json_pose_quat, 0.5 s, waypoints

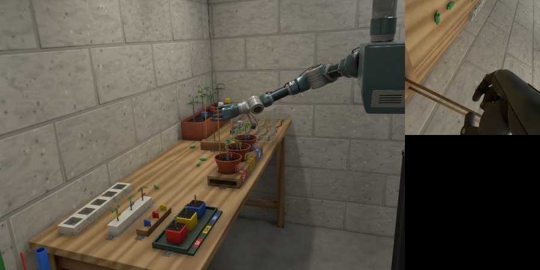R 750 -297 168, 96 -20 -21, 21 98 1, 10, tips 18 29 106, 18 64 107, 7 44 74, -10 40 66, -21 39 59. Base. Camera 216 1255 549, 34 -90 -27, -94 -34 -6
{"arm": {"position": [0.750, -0.297, 0.168], "rotation": [0.624, 0.086, 0.774, -0.063], "gripper": 0.010, "thumb": [0.018, 0.029, 0.106], "index": [0.018, 0.064, 0.107], "middle": [0.007, 0.044, 0.074], "ring": [-0.010, 0.040, 0.066], "little": [-0.021, 0.039, 0.059]}, "base": [0.000, 0.000, 0.000]}

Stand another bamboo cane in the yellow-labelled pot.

{"arm": {"position": [0.758, -0.299, 0.168], "gripper": 0.011, "thumb": [0.018, 0.028, 0.106], "little": [-0.021, 0.040, 0.060]}}
